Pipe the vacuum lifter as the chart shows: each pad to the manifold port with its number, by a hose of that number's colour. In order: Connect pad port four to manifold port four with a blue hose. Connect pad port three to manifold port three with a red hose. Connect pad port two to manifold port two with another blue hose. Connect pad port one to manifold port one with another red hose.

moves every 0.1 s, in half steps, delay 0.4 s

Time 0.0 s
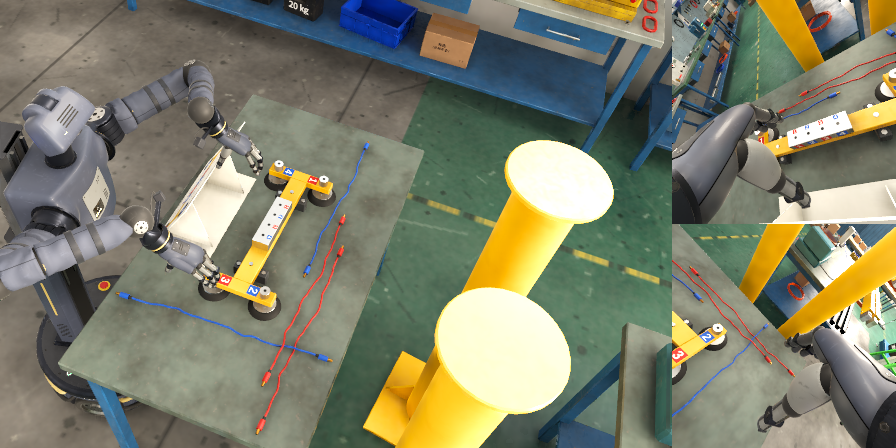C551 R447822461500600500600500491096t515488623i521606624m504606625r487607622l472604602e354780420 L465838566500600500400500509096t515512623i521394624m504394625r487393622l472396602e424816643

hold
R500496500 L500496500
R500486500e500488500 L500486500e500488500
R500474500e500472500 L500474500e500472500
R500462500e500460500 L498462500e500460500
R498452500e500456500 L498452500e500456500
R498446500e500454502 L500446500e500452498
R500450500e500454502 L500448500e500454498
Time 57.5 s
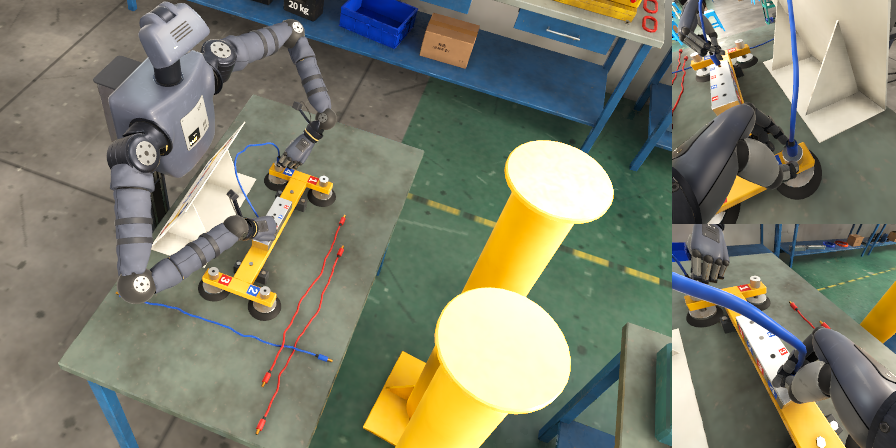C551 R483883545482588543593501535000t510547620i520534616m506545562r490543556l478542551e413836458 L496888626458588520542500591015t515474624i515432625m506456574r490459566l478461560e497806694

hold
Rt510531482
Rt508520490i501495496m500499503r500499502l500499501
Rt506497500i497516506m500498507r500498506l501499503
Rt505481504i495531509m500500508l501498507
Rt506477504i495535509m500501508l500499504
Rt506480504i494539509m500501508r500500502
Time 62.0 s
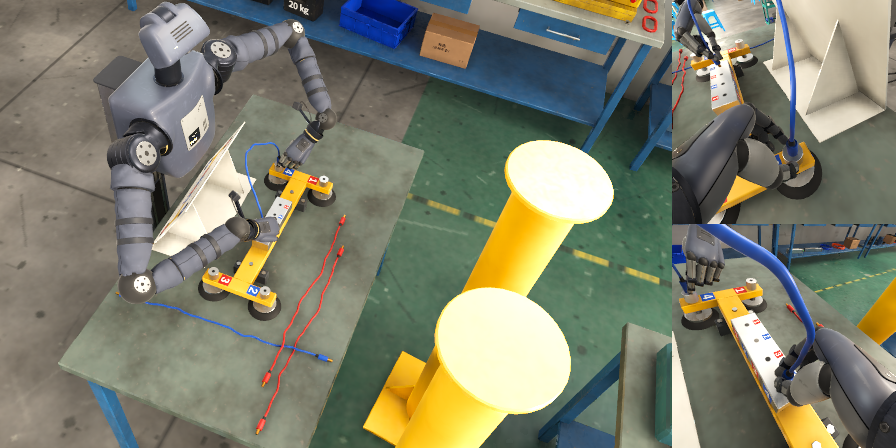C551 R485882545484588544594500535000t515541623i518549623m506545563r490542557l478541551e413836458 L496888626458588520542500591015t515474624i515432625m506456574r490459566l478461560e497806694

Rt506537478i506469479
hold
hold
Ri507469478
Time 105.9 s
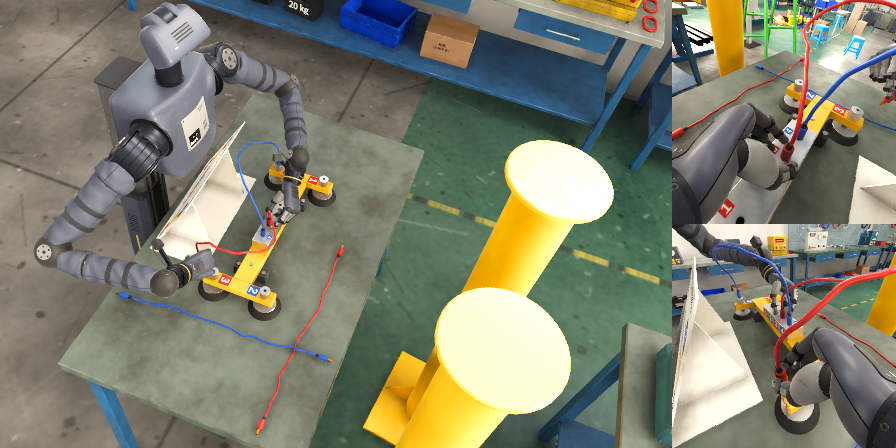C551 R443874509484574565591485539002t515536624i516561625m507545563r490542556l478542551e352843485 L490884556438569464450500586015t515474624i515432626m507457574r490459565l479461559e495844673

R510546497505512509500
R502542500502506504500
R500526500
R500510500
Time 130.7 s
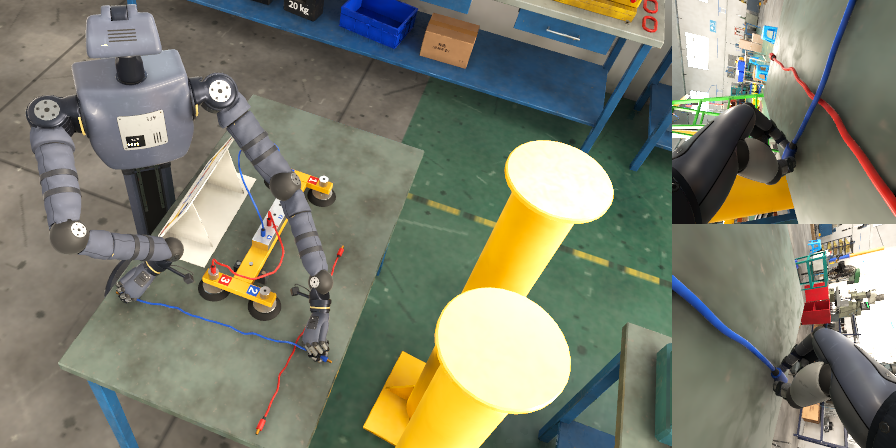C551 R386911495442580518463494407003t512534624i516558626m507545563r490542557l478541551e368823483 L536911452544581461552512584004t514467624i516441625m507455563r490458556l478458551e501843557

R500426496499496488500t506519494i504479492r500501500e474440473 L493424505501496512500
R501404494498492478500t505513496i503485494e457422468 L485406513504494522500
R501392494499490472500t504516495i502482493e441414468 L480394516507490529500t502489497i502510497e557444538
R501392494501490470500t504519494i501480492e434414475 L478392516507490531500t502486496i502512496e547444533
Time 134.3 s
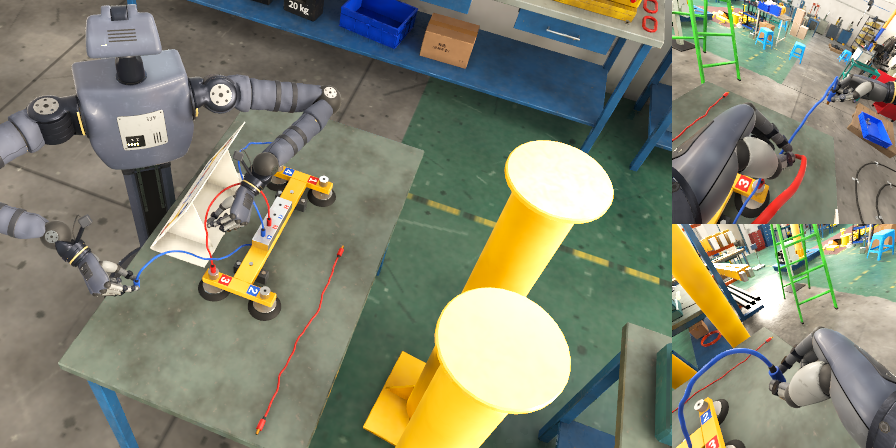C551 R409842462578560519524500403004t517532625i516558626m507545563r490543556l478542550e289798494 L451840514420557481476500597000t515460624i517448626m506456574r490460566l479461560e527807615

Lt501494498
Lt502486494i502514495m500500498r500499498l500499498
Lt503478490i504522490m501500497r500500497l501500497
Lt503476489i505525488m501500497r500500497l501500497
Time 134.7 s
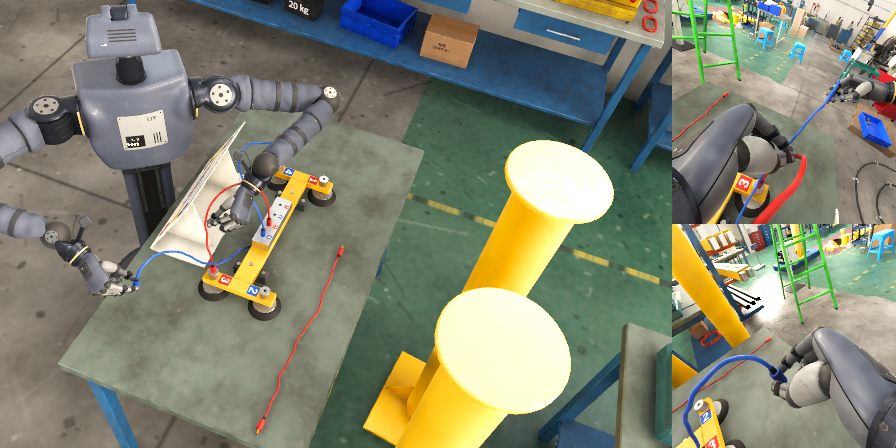C551 R409842462578560519524500403004t515533625i516558626m507545563r490543556l478542550e289798494 L452840514420557481476500597000t514459626i516448626m506456574r490460566l479461560e527807615

Lm500500497r500500497l501500497
Lm500500497r500500497
Lm500500497r500500497l500500498
Lm500500497r500499497l500500498
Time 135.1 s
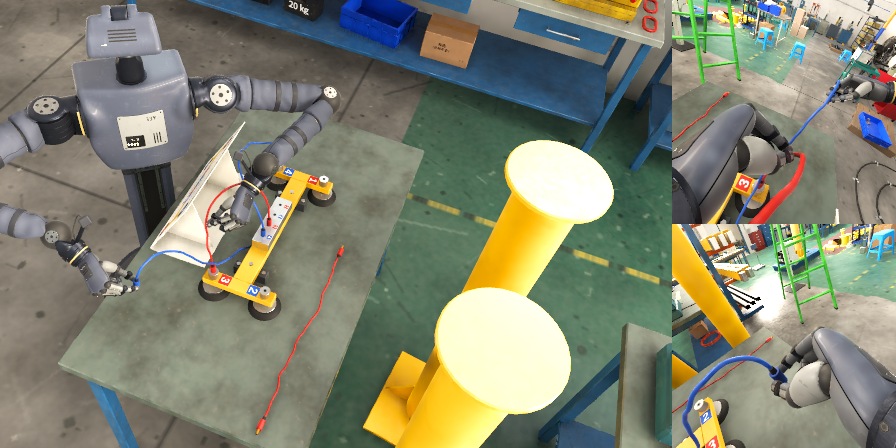C551 R409842462578560519524500403004t515533625i516558626m507545563r490543556l478542550e289798494 L452840514420557481476500597000t514457624i517449625m506456572r490460563l479461557e527807615

Lt504483493i503517493m500500497r500499497l500499498
Lt503490496i502510496m500500497r500499497l500499498
Lt502498499i501502499m500500497r500499497l500499498
Rt501512497i502487496 Lt502496498i501504498m500499499r500499500l500499500
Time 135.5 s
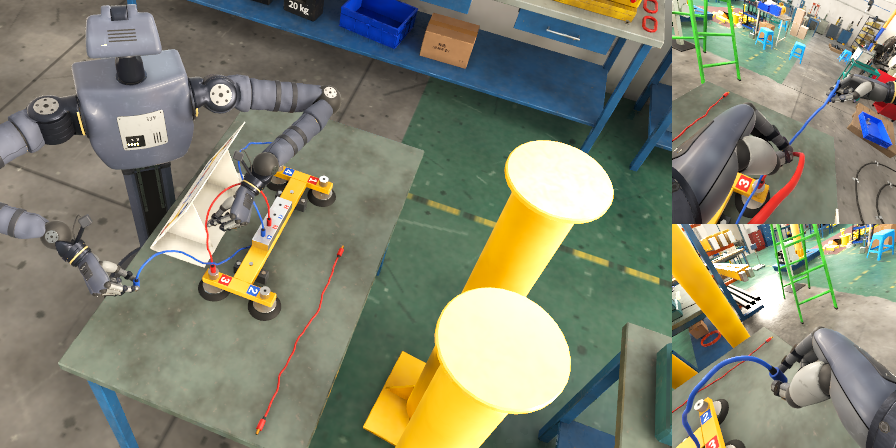C551 R409842462578560519524500403004t515533625i516558626m507545563r490543556l478542550e289798494 L452840514420557481476500597000t513457624i517449625m506456568r490460560l479461554e527807615

Lt502489496i501511496m500500501r500499502l500500502
Lt503481492i503520491l500500502
Lt503477490i504524489m500499500r499499500l500499500
Lm500499498r499499498l500499498
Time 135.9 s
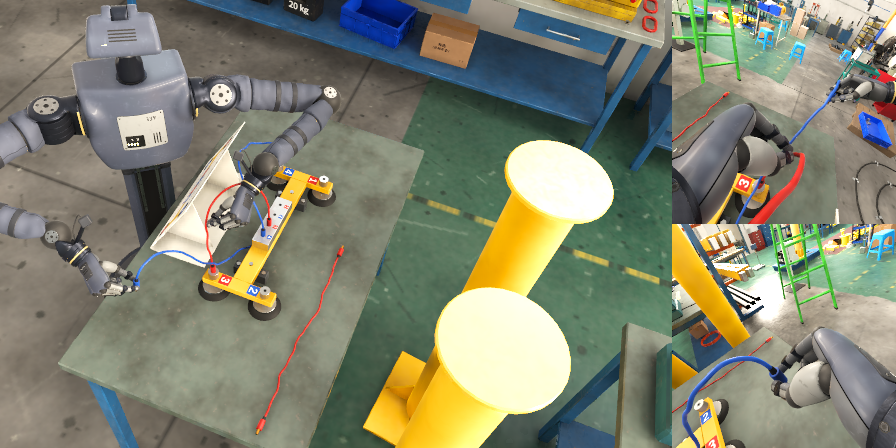C551 R409842462578560519524500403004t514533625i516558626m507545563r490543556l478542550e289798494 L452840514420557481476500597000t514459624i517448626m506456564r490458556l478459552e527807615

Lt505477490
Li504523489
Lt505484494i503516493m500499497r500499498l500499498
Lt504493498i502507498r500499498
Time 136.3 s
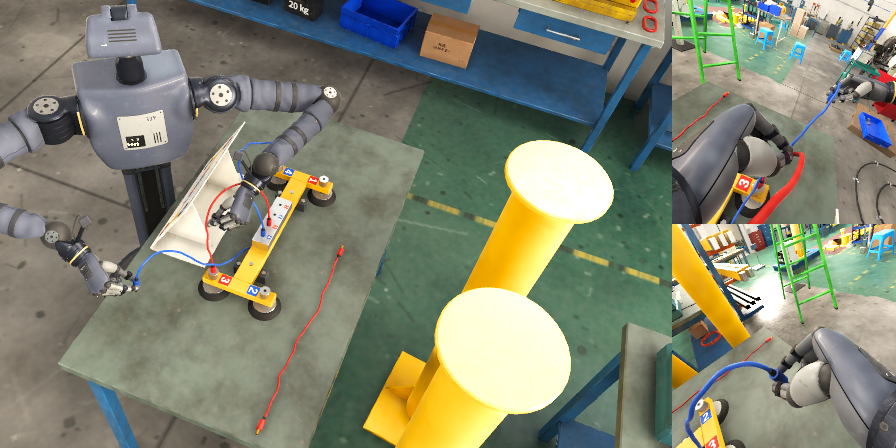C551 R409842462578560519524500403004t513532625i516558626m507545563r490543556l478542550e289798494 L452840514420557481476500597000t511457624i517450625m506455565r490457558l478459552e527807615

Lt503497499i501502499m500500499l500500499
Lt503497499i501502499m500501503r500501502l501501502
R506488499e505486494 Lt502495498i500504498m500502505r500502504l501502504
R514474497 Lt503485495i502512495m500501505r500502504
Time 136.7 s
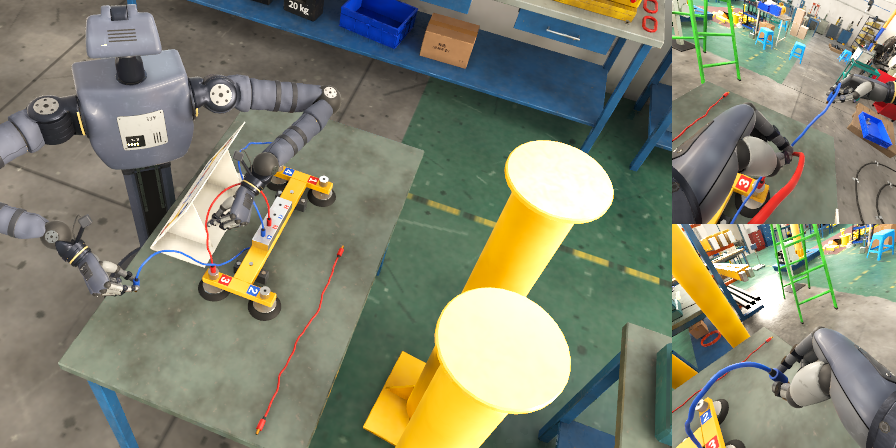C551 R409842462578560519524500403004t513532625i516558626m507545563r490543556l478542550e289798494 L452840514420557481476500597000t512458624i517449625m506454561r490456555l478458550e527807615

R512478497 Lt504476491i503520491m500500502r500500502l501500501
R506492501 Lt504474489i501520489m500499499r500499499l500499499
Rt504513496i501488496 Lt506476490i501518490m500500497r500499498l500499498
Lt509481493m500500497r500499498
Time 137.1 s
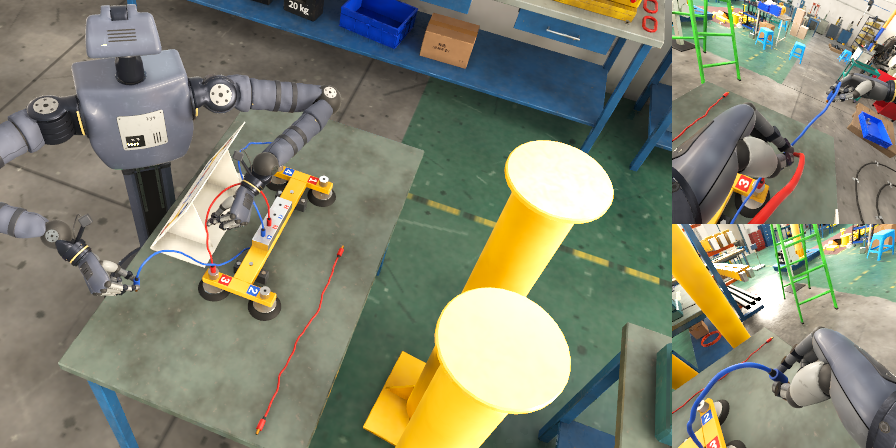C551 R410840462578560519524500403004t513532625i516558626m507545563r490543556l478542550e289797493 L451840514420557481476500597000t513460624i519451625m506456565r490458558l478459553e527807615

Li502510494m500500498r500499498
R502496500 Li502510495l500500499
R512480497
R523464494 Li502511494
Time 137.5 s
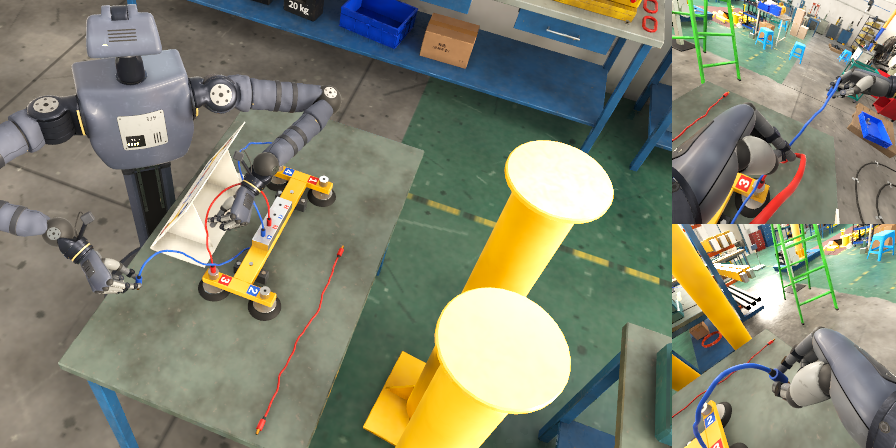C551 R411839462578560519524500403004t513533625i516558626m507545562r490543556l478542550e290795492 L452840514420557481476500597000t509449621i519462620m506455564r490457557l478459552e527807615

R529452493 Lt509484494i503512493
R533446493
R533444493
R533444493e532464483 Lm500501498
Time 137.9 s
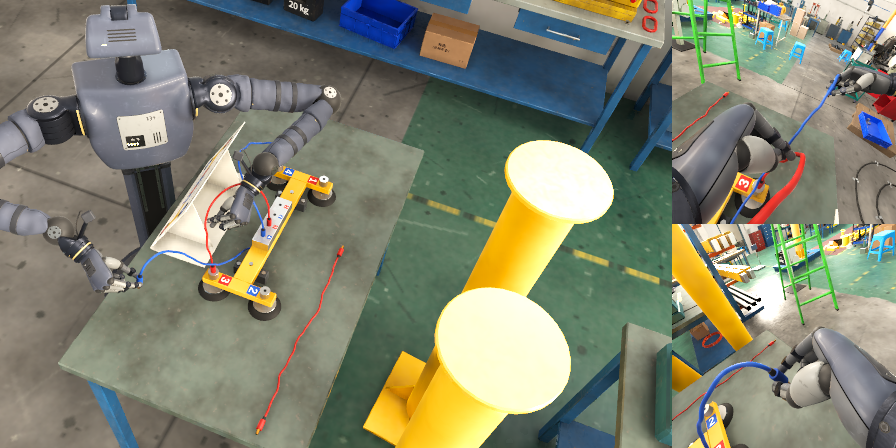C551 R413835461578560519524500403004t513533625i516558626m507545562r490543556l478542550e292793491 L451840514420557481476500597000t508449621i519461621m506454564r490457556l478459551e527807615

R533444493e532458485
R533444491
R533446493
R533446493
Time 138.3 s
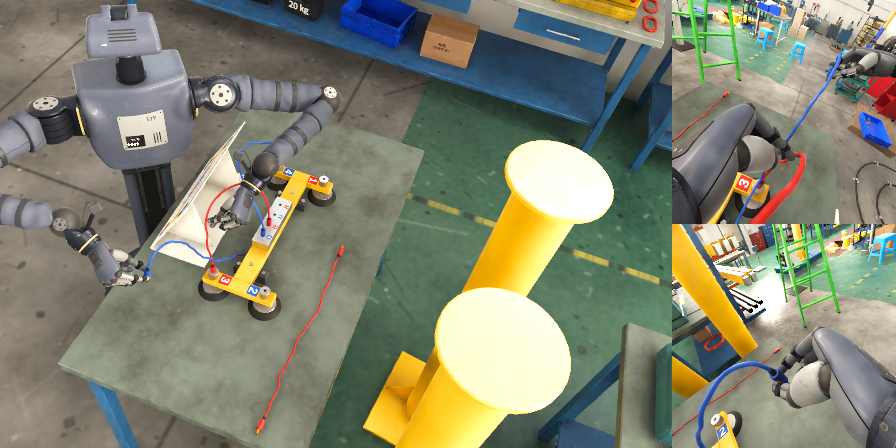C551 R419825460578560519524500403004t513533625i516558626m507545562r490543556l478542550e296789488 L452840514420557481476500597000t508449622i519461621m506454564r490457556l478459551e527807615

R533444493
R533446491
R529452493
R522462496e522470498
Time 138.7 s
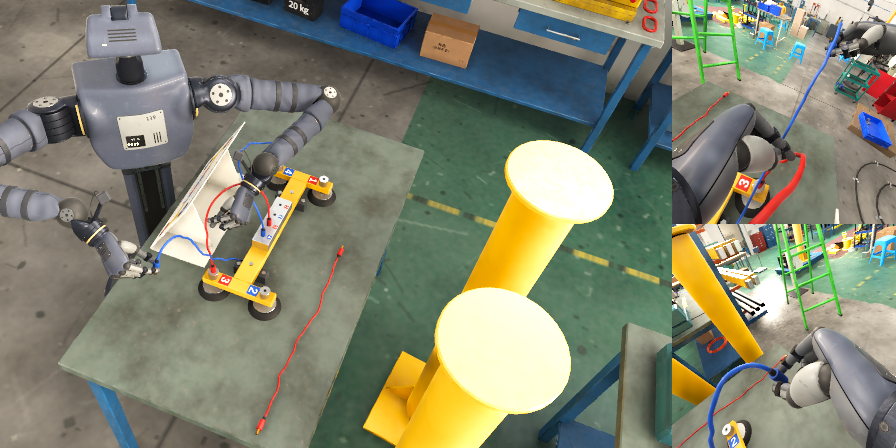C551 R426813458578560519524500403004t513533625i516558626m507545562r490543556l478542550e303781485 L452840514420557481476500597000t508449622i519461621m506454564r490457556l478459551e527807615

R512476497e514482499
Re504494500
hold
hold
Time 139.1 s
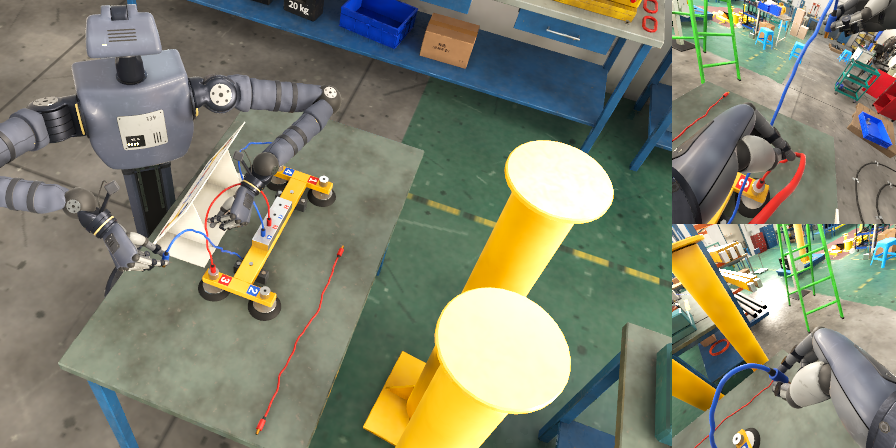C551 R434801457577560519524500403004t513533625i516558626m507545562r490543556l478542550e310773483 L452840514420557481476500597000t508449622i519461621m506454564r490457556l478459551e527807615

Ri501493497
Rt501508497i502491496
Rt499499502i500500502m499499512r500497510l501497509
Rt499500502
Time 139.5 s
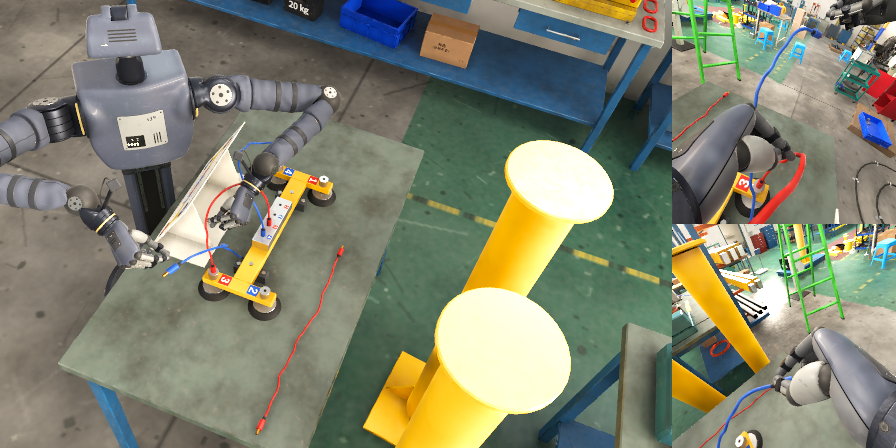C551 R434800456578560519524500403000t516540623i517551624m507545562r490543556l478542550e311772483 L451840514420557481476500597000t508449622i519461621m506454564r490457556l478459551e527807615

Rt500501501
Rt500504500i500498500
Rt501506498i501495498m500500499r500500499l500500499
Rm500500497r500500497l500500498
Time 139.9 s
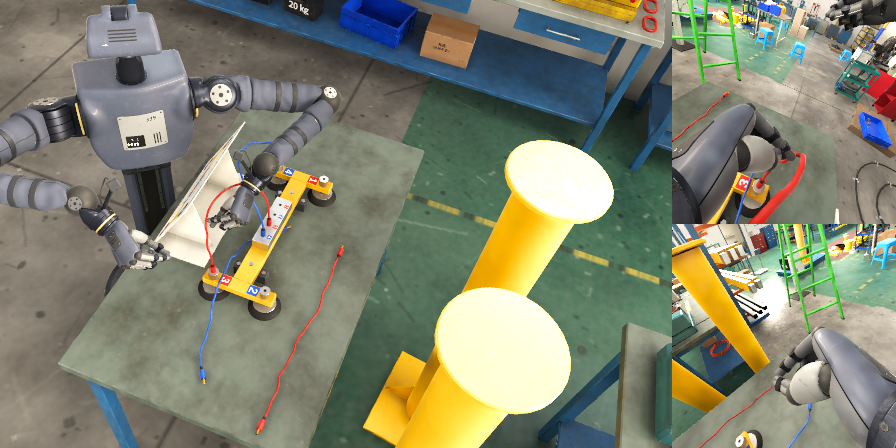C551 R434800456578560519524500403000t515538624i517552626m506543572r490540564l479539558e311772483 L452840514420557481476500597000t508449622i519461621m506454564r490457556l478459551e527807615

Rl500500497
Rm500500497r500500497
Ri500495499m500500497r500501498l501501498
Rr500501498
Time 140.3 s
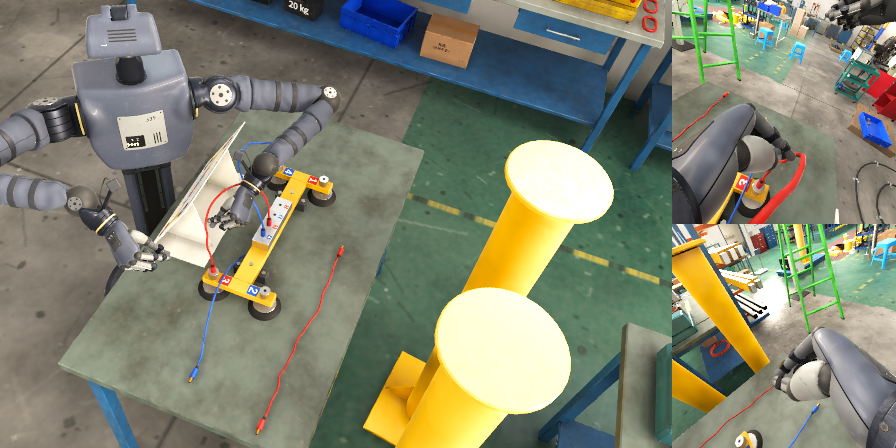C551 R434800456578560519524500403000t515540625i517551625m506544574r490540565l479539559e311772483 L452840514420557481476500597000t508449622i519461621m506454564r490457556l478459551e527807615

Rl500501499
Rt500504499i501496499
Rm500500499 Lt509483493
hold
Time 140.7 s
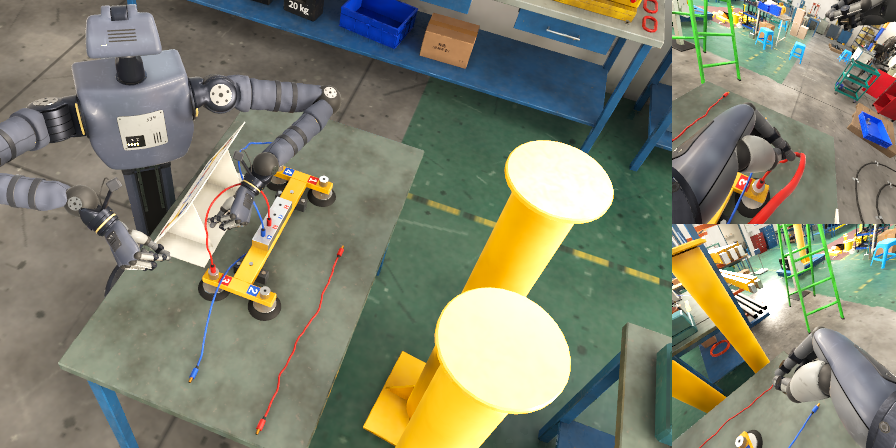C551 R434800456578560519524500403000t515540624i517551625m506544569r490541561l479540555e311772483 L452840514420557481476500597000t508449622i519461621m506454564r490457556l478459551e527807615

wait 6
Rt501504499
Rt501504498
hold
hold
Rt500504499i500497499
hold
Rt500504499
Ri501498499
hold
hold
Rt500503499i500500499m500500501
Rr500500501l501500501
Rm500500501
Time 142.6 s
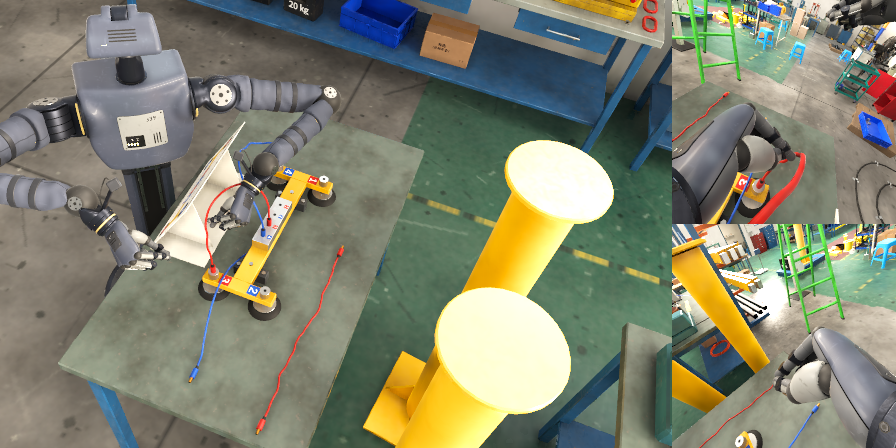C551 R434800456578560519524500403000t515539624i517549625m506544568r490541561l478540555e311772483 L452840514420557481476500597000t508449622i519461621m506454564r490457556l478459551e527807615

Ri500501500
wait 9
Rt500504498
hold
hold
hold
Rr500500499l500500499
Rm500500499 L498500502i502511494
L485500507500506500500t509484494
L479500508500510500500t509485494i502510494
L487500505
hold
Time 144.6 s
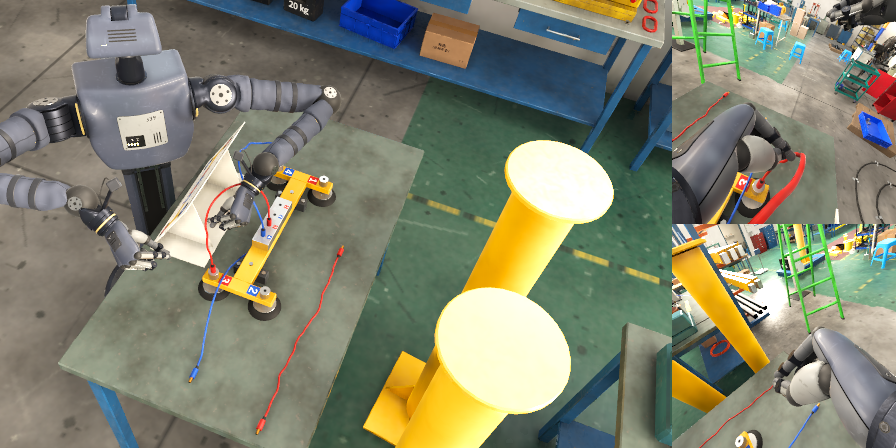C551 R434800456578560519524500403000t514537624i518548625m506544569r490541561l479540555e311772483 L452840514420557481476500597000t508449622i519461621m506454564r490457556l478459551e527807615

Li502510495
hold
L498500502500502500500t509486495
L494500503500504500500
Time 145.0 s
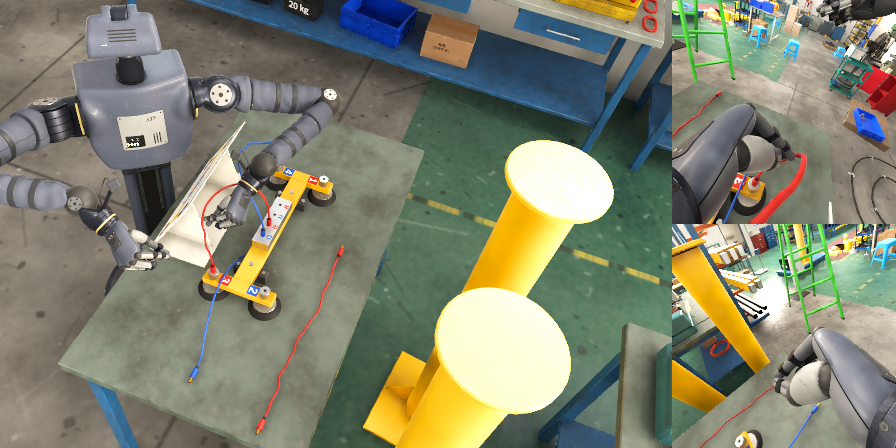C551 R434800456578560519524500403000t514537624i518548625m506544568r490541561l479540555e311772483 L449840515420557484481500598000t508449622i519461621m506454564r490457556l478459551e527808614

L481500508500508500500
L466498515500514500500
L460498516500518500500
Rt500503499i500502500 L460500518500520500500
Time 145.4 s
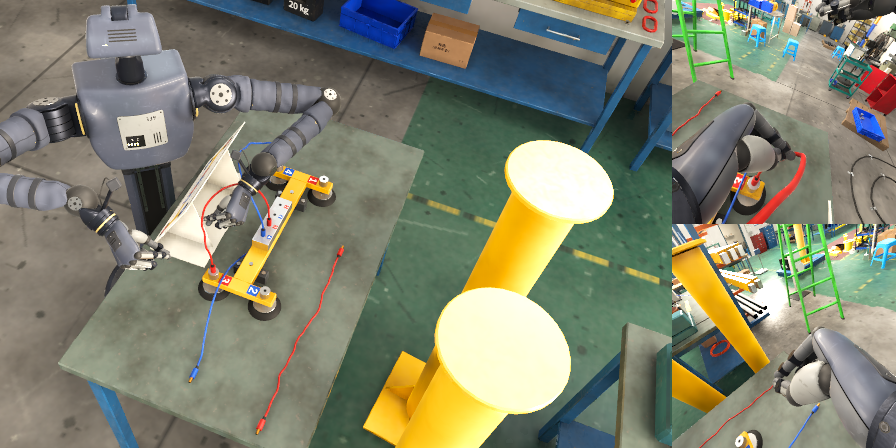C551 R434800456578560519524500403000t514537624i518548625m506544568r490541561l479540555e311772483 L448840516419557485482500598000t508449622i519460621m506454564r490457556l478459551e527808614

L458500518500520500500
L458500518500518500500
Ri500502500 L464500517500516500500
L473498511500514500500
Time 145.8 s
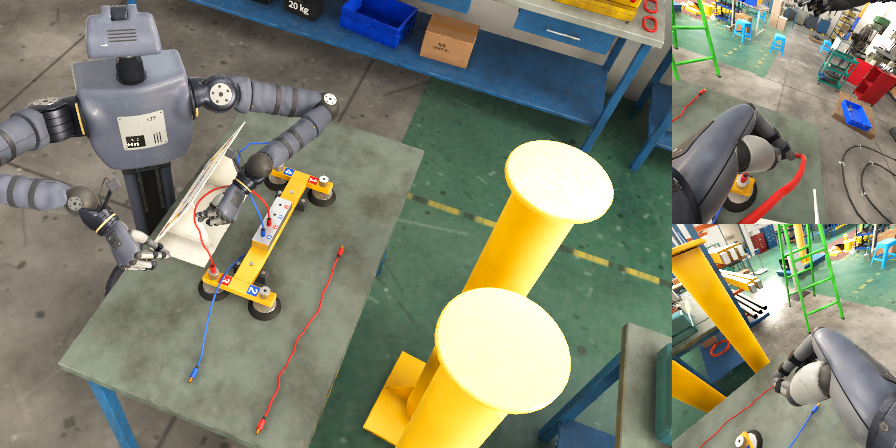C551 R434800456578560519524500403000t514537624i518548625m506544568r490541561l479540555e311772483 L442840519418557494492500600000t508449622i519461621m506454564r490457556l478459551e527811611

L494488501500506500500
L519478490500496500500
Ri500502500 L534470483500492500500
L536466483500490500500m500501499
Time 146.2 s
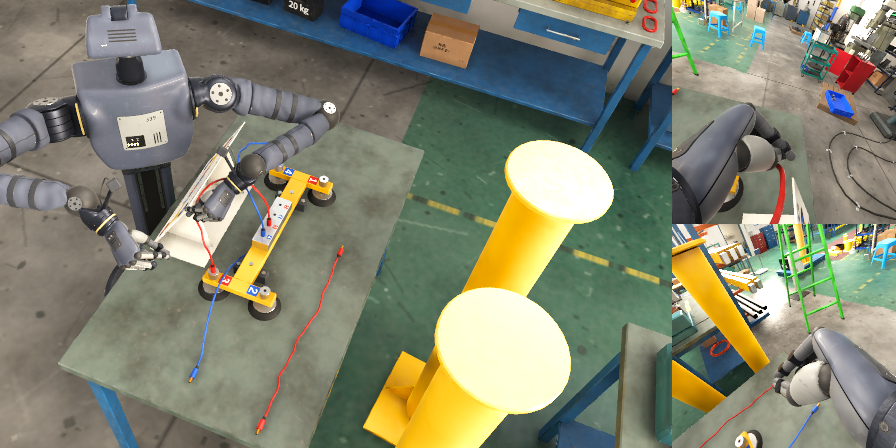C551 R434800456578560519524500403000t514537624i518548625m506544568r490541561l479540555e311772483 L434840523418557504505500600000t508449622i519461621m506454564r490457556l478459551e527815607

Ri500502500 L540464482500490500500t508493497i500502498m500501501r500501501l501500501
Ri500502500 L542464478500490500500t508510502i498486503m500501503r500502506l501502503
Ri500502500 L549464477500488500500t507522503i496473505m500502506l501502507
Ri500502500 L553464475500488500500t506525503i496472505l500501504
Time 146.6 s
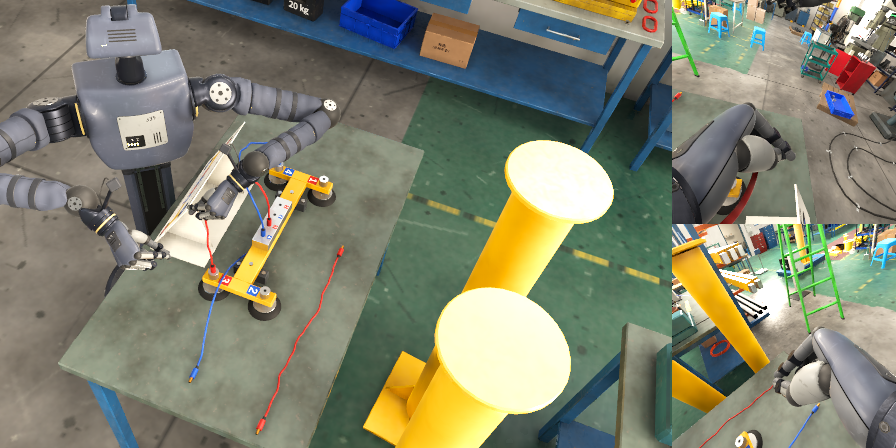C551 R434800456578560519524500403000t514537624i518548625m506544568r490541561l479540555e311772483 L439834520418557501502500600000t508449622i519461621m506454564r490457556l478459551e528812608

Rt500504499i500502500 L557464475500488500500m500500506r500500502l500500502
L559464474500488502500t503510501m500500502r500500502l500500502
L559464474500488500500m500500502r500500502l501501503
L557464473500488500500m500500502r500500502l501500502
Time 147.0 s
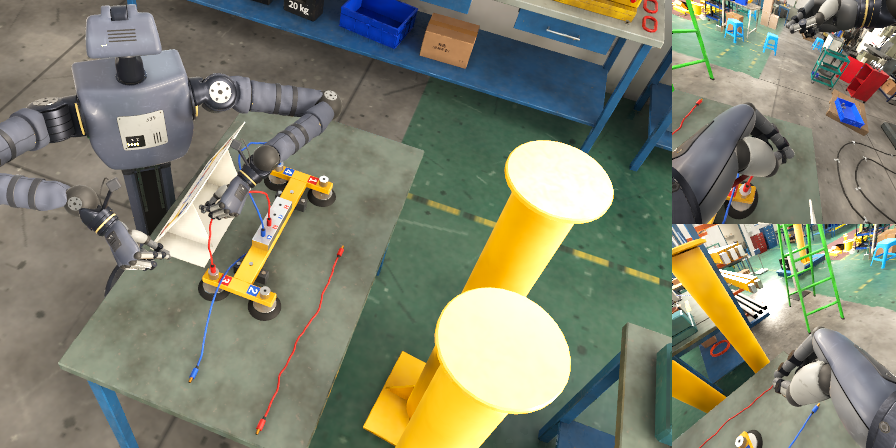C551 R434800456578560519524500403000t514537624i518548625m506544568r490541561l479540555e311772483 L447827516418558496495500600000t508458622i517450622m506456569r490459562l479461556e528808610

L557464473500486500500
L557466475500488500500m500501501r500501501
L546470478500490500500r500501501
L534478485500492500500
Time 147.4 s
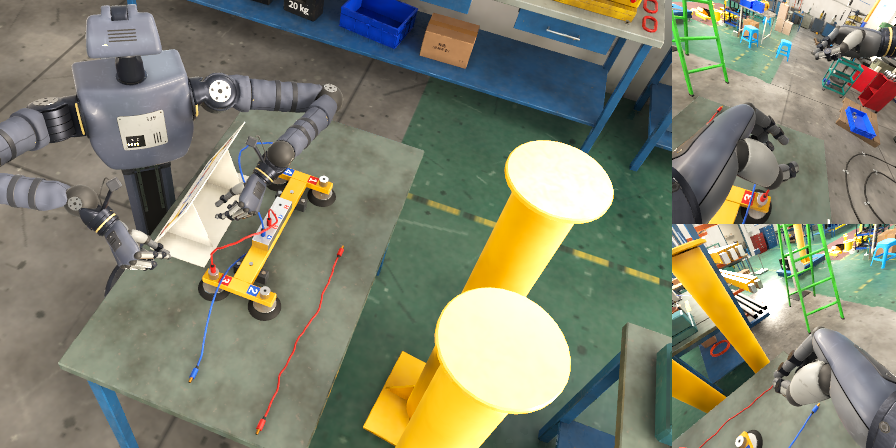C551 R434800456578560519524500403000t514537624i518548625m506544568r490541561l479540555e311772483 L460819510419557489486500599015t514475624i515433625m506456573r490459564l479461559e528804612

L519490492
L506496497
hold
Ri500502500
